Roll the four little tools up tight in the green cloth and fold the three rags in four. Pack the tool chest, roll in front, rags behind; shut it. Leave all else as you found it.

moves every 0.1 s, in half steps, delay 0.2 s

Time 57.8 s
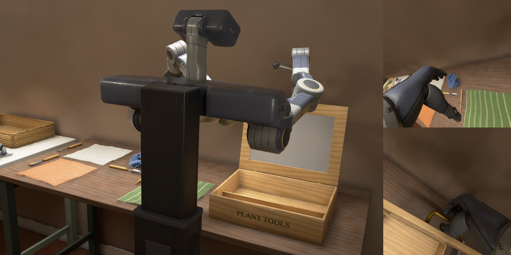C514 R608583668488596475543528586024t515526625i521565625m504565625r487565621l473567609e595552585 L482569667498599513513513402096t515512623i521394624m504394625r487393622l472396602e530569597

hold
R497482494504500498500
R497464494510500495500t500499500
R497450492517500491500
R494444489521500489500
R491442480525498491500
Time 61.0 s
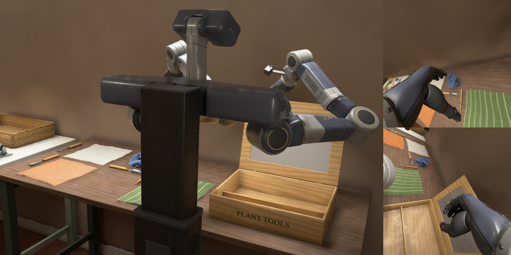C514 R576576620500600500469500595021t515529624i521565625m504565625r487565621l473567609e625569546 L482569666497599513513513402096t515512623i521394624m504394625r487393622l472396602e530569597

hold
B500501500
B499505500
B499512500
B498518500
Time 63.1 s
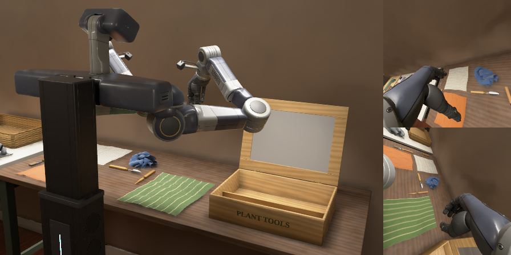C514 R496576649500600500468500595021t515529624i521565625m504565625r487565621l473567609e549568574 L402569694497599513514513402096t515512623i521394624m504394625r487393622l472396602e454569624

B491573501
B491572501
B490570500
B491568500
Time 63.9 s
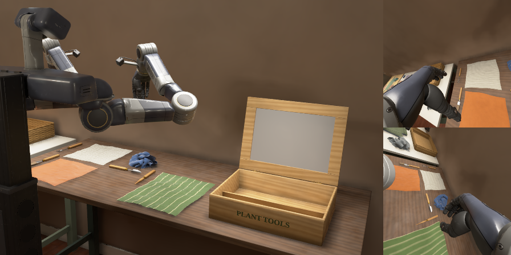C514 R437576669500600500467500595021t515529624i521565625m504565625r487565621l473567609e490568595 L343569714497599513514513402096t515512623i521394624m504394625r487393622l472396602e395569644

B493552501
B494547500
B495543500
B495538500
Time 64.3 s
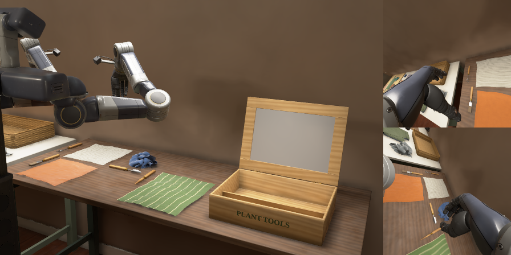C514 R416576677500600500467500594021t515529624i521565625m504565625r487565621l473567609e467568603 L322569721497599513515513402096t515512623i521394624m504394625r487393622l472396602e371569653

B496532500
B497526500
B497521501
B498515501
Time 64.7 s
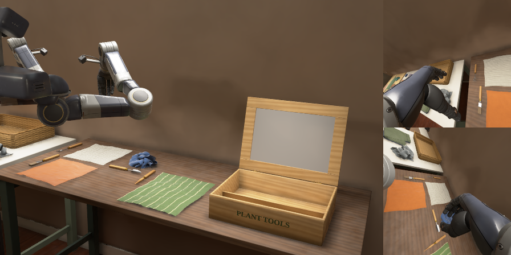C514 R399576683500600500467500594021t515529624i521565625m504565625r487565621l473567609e450568608 L304569727498599513515513402096t515512623i521394624m504394625r487393622l472396602e355569658

B499509500
hold
hold
hold
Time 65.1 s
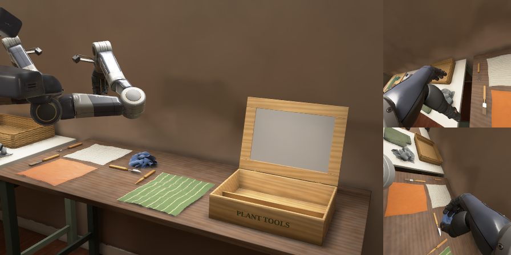C514 R393576685500600500467500594021t515529624i521565625m504565625r487565621l473567609e444568611 L298569729498599513515513402096t515512623i521394624m504394625r487393622l472396602e348569661

hold
hold
hold
B501501499
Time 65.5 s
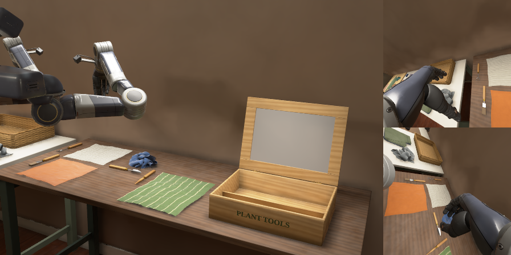C514 R394576684500600500467500594021t515529624i521565625m504565625r487565621l473567609e444568611 L300569729497599513515513402096t515512623i521394624m504394625r487393622l472396602e348569660

B508504493
B519509482
B531515470
B540519462
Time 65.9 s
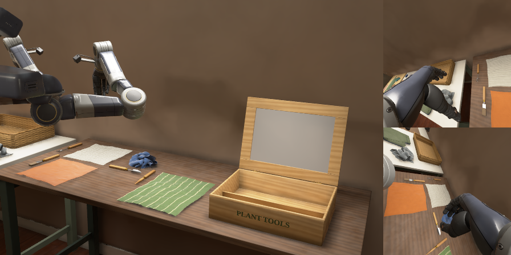C514 R394575684500600500468500595021t515529624i521565625m504565625r487565621l473567609e444568611 L300569730497599513514514402096t515512623i521394624m504394625r487393622l472396602e349569662

B546522458
B547522457
B544521459
B536517466
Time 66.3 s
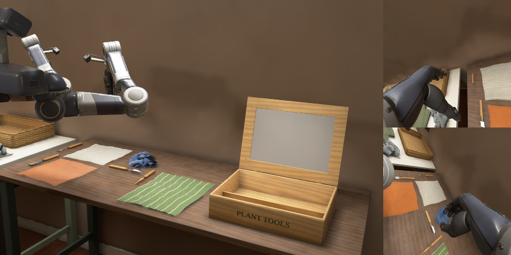C514 R406576696500600499480500598021t515529624i521565625m504565625r487565621l473567609e445568616 L318569753499599513502513401096t515512623i521394624m504394625r487393622l472396602e356569676

B525512475
B513506487
hold
hold
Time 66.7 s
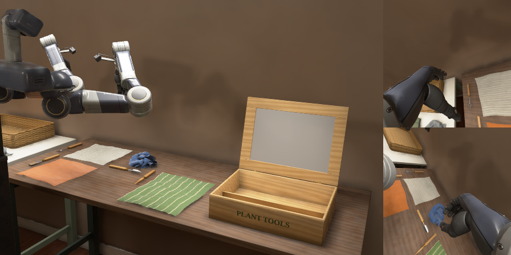C514 R416576703500600499489501599021t515529624i521565625m504565625r487565621l473567609e448568619 L333570768500599513493513401096t515512623i521394624m504394625r487393622l472396602e365569689

hold
hold
hold
hold
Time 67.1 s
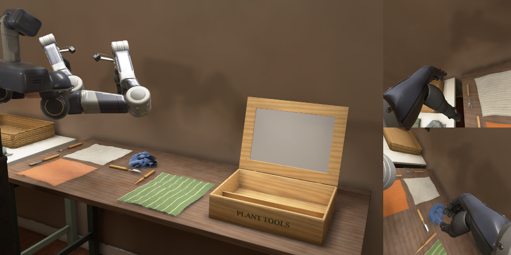C514 R415575701500600500489500599021t515529624i521565625m504565625r487565621l473567609e448568619 L333569766500599514493514401096t515512623i521394624m504394625r487393622l472396602e366569689

hold
hold
hold
L496500499t500499500i500501500m500501500r500501500
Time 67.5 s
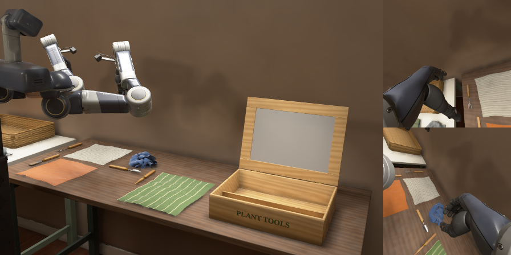C514 R416576703500600500489500599021t515529624i521565625m504565625r487565621l473567609e448568620 L333569767500599513493513401096t515512623i521394624m504394625r487393622l472396602e366569689

L493508504500506500500t500491501i500509501m500509500r500509500l500507504
L489516509500514500500t500489501i500513501m500512500r500512500l500509505
L485522510500522503500t500485501i500514501m500512500r500512500l500509504
L482528513500528503500t500487500i500512500m500512500r500512500l501510504
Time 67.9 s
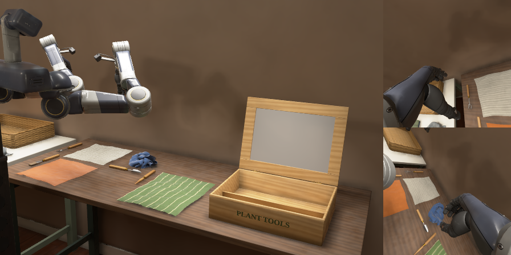C514 R416576702500600500489500599021t515529624i521565625m504565625r487565621l473567609e448568620 L333570768501599513489513401092t515507624i521401625m504399625r488399622l472399604e366569690

L478534515499534501500t500488500i500511500m500512500r500512500l501508503
L476538516499536501500t500488500i500511500m500512500r500512500l500510502
L477538519500536503500t500495500i500505500m500505500r500505500l500505500
L477538519500536503500t500497500i500504500m500505500r500505500l500503499e486480544
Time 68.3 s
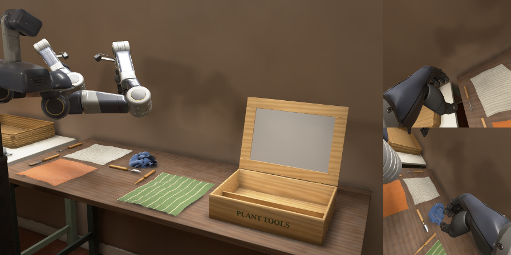C514 R416576702500600500489500599021t515529624i521565625m504565625r487565621l473567609e448568620 L329577771502599512467512406060t515491624i521417626m504415625r488414622l473411609e365566695

L478538518500536503500t500501500i500501500m500501500l500504499e482478546
L476538516500536503500t500493499i500505499m500503499r500503500l500504500e480488550
L476538516500536503500t500498500i500501500m500502500e476478549
L478538518500536503500t500494500i500503500m500502500e473464543
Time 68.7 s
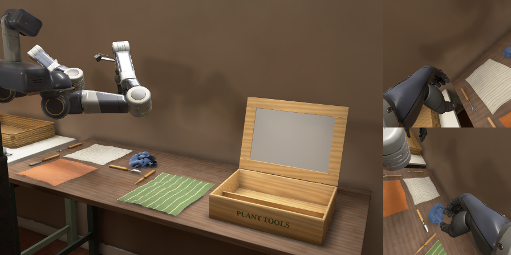C514 R416576703500600500489500599021t515529624i521565625m504565625r487565621l473567609e448568620 L325586775503599512443511419051t515487624i521422626m504420625r488421622l473418609e362562705

L479536516500536503500t500501500i500498500e472466542
L478536515500536503500i500499500e467468544
L478538518500536503500e463470545
L478538518500536503500e462478547
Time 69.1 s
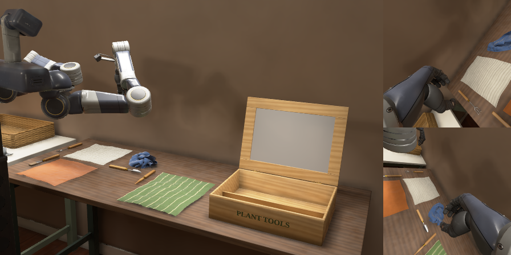C514 R416576703500600500489500599021t515529624i521565625m504565625r487565621l473567609e448568620 L321593779503599510425510435044t515482624i521424625m504422625r488421622l473420609e356556715

L478536518500536503500e463494548
L479536516500536503500e462500547
L479540516500536503500e460498542
L481542518500536503500e457492540
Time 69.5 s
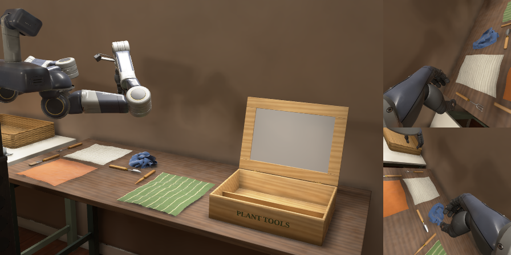C514 R415576703500600500489500599021t515529624i521565625m504565625r487565621l473567609e448568620 L317601783504599509410508458046t515484624i521422625m504422625r488421622l473420609e348551725

L489548520502536504500e463504537
L498556526503536503500e471524533
L508568529503536503500e480546530
L517576532506536503500e481556529
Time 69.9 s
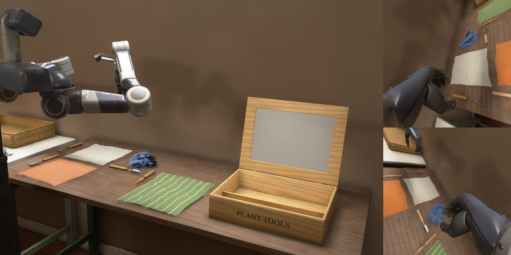C514 R415576703500600500489500599021t515529624i521565625m504565625r487565621l473567609e448568620 L314611787504600508401506484046t515484624i521422625m504422625r488421622l473420609e340551734

L519580532506536503500e478552526
L519582532506534503500
L521582533504534501500
L521580533504536501500
